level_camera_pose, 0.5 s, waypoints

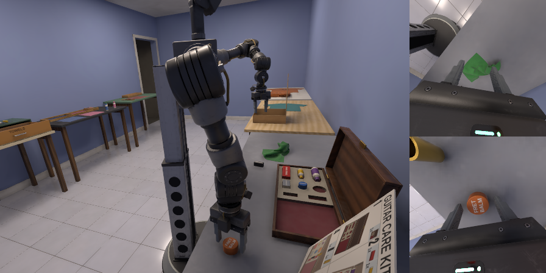R 47 520 510, 0 100 0, 83 0 -56, 72. L 342 294 1332, 1 100 0, 98 0 21, 59. Base. Camera 546, -2 32 95, 100 6 0
R512630377500600500583500444072 L585573583501600500598500521059 B500500500

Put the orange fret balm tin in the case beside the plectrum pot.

R512630377500600500583500444035
